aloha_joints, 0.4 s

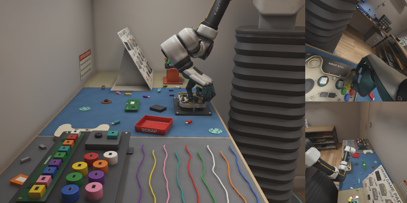R joints 5 21 104 60 -104 -78, 354 -233 39, 0 0 -100, -8 100 0, 5, tips 18 32 107, 18 61 108, 6 44 68, -10 41 61, -22 40 55. Torso joints 438. Base. Camera 1354 -30 372, -89 -35 -31, -36 93 0
[0.079, 0.375, 1.824, 1.056, -1.809, -1.363, 0.06, 0.018, 0.032, 0.107, 0.018, 0.061, 0.108, 0.006, 0.044, 0.068, -0.010, 0.041, 0.061, -0.022, 0.040, 0.055, 0.438, 0.000, 0.000, 0.000]

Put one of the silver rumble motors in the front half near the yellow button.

[0.078, 0.370, 1.815, 1.048, -1.806, -1.371, 0.03, 0.018, 0.033, 0.105, 0.019, 0.058, 0.107, 0.006, 0.044, 0.069, -0.010, 0.041, 0.061, -0.021, 0.040, 0.055, 0.438, 0.000, 0.000, 0.000]
